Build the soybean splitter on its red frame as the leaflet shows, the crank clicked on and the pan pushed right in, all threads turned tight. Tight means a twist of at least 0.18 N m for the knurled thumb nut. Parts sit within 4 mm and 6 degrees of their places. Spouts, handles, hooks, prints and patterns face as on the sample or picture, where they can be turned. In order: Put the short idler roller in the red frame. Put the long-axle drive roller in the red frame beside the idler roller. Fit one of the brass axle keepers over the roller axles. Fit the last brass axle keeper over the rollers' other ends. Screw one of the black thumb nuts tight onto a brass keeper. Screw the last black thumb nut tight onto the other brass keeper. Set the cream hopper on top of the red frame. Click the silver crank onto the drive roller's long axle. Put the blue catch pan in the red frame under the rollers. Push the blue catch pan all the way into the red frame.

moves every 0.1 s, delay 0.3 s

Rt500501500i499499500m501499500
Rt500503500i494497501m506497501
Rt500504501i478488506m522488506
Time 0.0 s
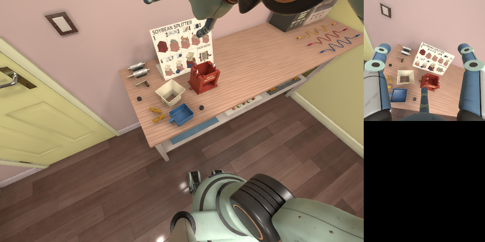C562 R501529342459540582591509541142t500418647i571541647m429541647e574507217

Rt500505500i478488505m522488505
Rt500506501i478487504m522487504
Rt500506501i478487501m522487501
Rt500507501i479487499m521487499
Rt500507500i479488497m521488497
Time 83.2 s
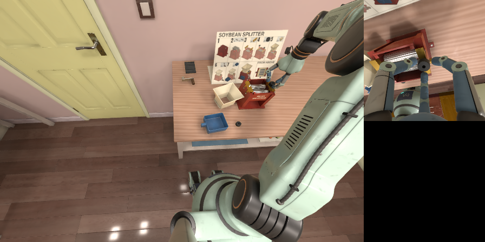C562 R619619368500600500582500442036t500474646i523513646m478513647e579528296

R500500500500445500500
R500500500500445500500
R500500500500446500500
R500500500500447500500
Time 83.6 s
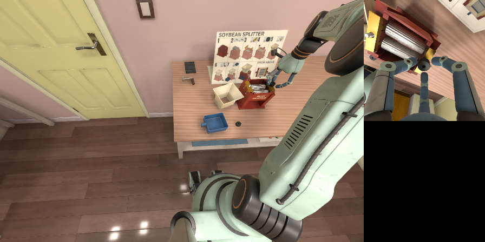C562 R619619368500600499598501520036t500474646i523513646m478513647e579528297

R500500500500446500500
R500500500500446501500
R500500500500445501500
R500500500500445500500
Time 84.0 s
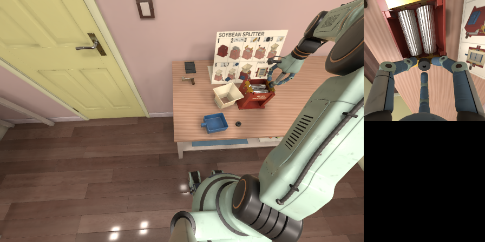C562 R619618368500600500551500586036t500474646i523513646m478513647e579528296

R500500500500446500500
R500500500500446500500
R500500500500446500500
R500500500500446500500
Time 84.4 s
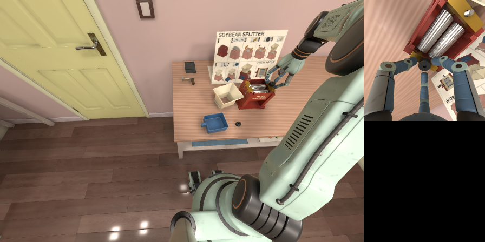C562 R619619368499600500472500596036t500474646i523513646m478513647e579528297

R500500500500445500500
R500500500500446500500
R500500500500446500500
R500500500500447500500
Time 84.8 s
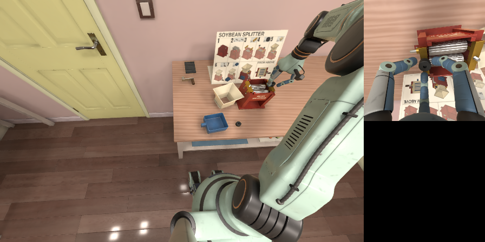C562 R619619368499600499411500545036t500474646i523513646m478513647e579528297

R500500500500446500500
R500500500500450500500
R500500500500468500500
hold
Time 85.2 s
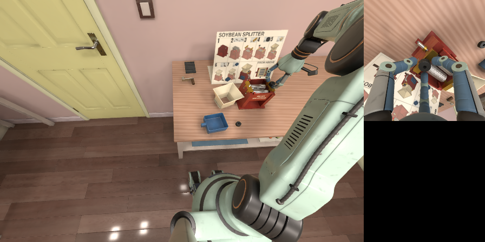C562 R619619368500600499406499465036t500474646i523513646m478513647e579528297

hold
hold
hold
hold
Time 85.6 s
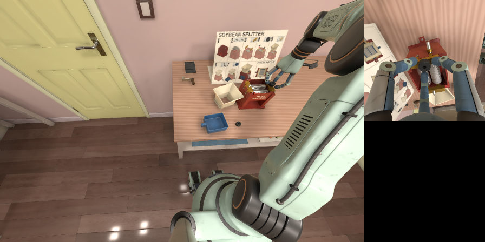C562 R619619368500600499433499425036t500474646i523513646m478513647e579528297

R500501500
R500502500
hold
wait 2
Rt500505500i496498500m505497500
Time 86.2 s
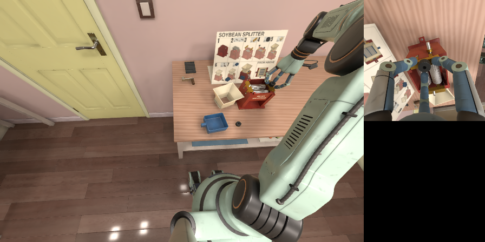C562 R619619368500600499433499426036t500474646i523513646m478513647e579528297

R499500500500502500500
R499500500500504500500t500505500
R500500500500509500500t500505500i496498500m505497500
R500500500500527500500t500505500i496498500m505497500
R500500500500545500500t500499500i496498500m501500499
R500500500500552500500t500505498i495497498m507496497
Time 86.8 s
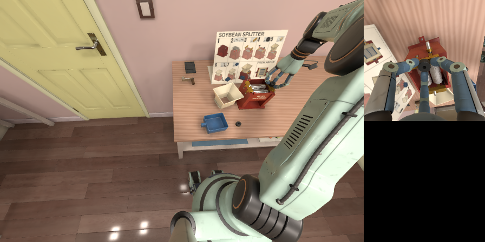C562 R619619368500600499431499428027t500479646i520511646m482511647e579528297

R500500500500554500500t500514493i484491491m517489490
R500500500500554500500t500523488i475486483m527483482
R500500500500555500500t500524487i472485481m529482480
R500500499500554500500m528483480
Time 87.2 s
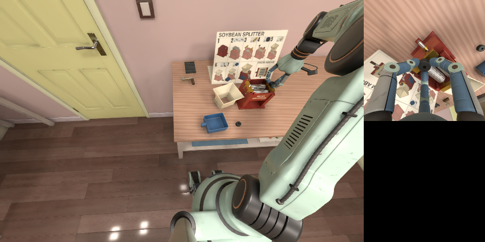C562 R619619368500600499402499478025t500480647i518510647m483511647e579528297

R500499499500555500500i473485482
R500499500500554500500
R499499500500554500500
R499499500500553500500
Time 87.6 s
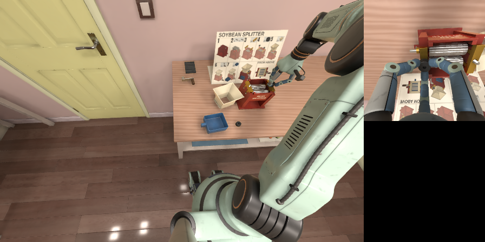C562 R619619368499600500418500557021t500482646i517509646m485510647e579528297

R500499500499554500500
R500499500499554500500
R500499500500555500500
R500499500501555500500
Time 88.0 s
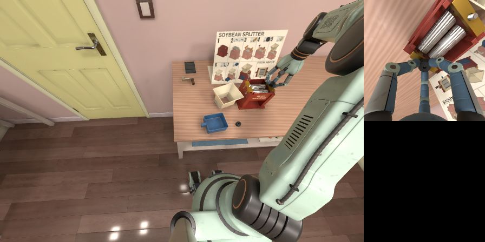C562 R619619368500600500486500599021t500482646i517509646m485510646e579528297

R500499500500554499500
R500499500500554500500
R500499500500554500500m527482480
R500499500500555500500
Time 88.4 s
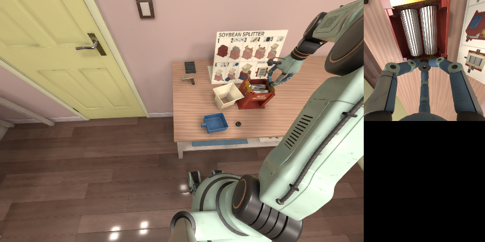C562 R619619368499600500563501577021t500482646i517509646m485510646e579528297

R500499500500554500500
R500499500500554499500
R500499500500554499500
R500499500500555500500
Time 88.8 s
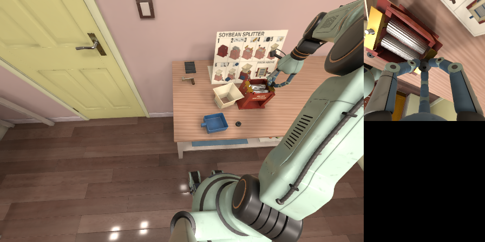C562 R619619368499600499600501506021t500482646i517509646m485510646e579528297

R500499500500555500500
R500499500500554500500
R500499500500553499500
R500499500500554499500
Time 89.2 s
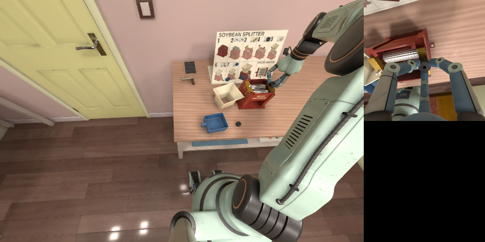C562 R619619368499600499572500430021t500482646i517509646m484509646e579528297

R500499500500551500500
R500499500500532500500
hold
R500499500500502500500t500520489i476487484m524483483
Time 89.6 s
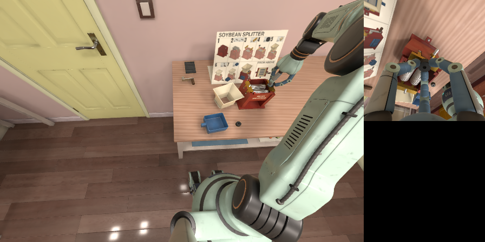C562 R619619368500600499498499400021t500482646i517509646m484509646e579528297

Rt500516492i481490489m519486488
Rt500512494i485492492m515489491
R500499500500499500500t500504499i495497498m506496498
R500499500500497500500t500499500i501500500m500501500
